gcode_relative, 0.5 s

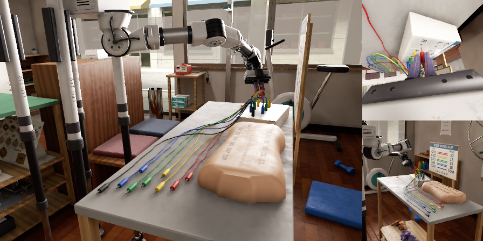R 732 358 882, 29 -62 -73, 90 43 -1, 11. Base. Camera 847 -860 1130, -37 88 -30, 92 38 -3

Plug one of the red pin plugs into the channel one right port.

G91 G1 X0.5 Y-0.3 Z-11.7 A0.0 B0.0 C0.0 S0.2
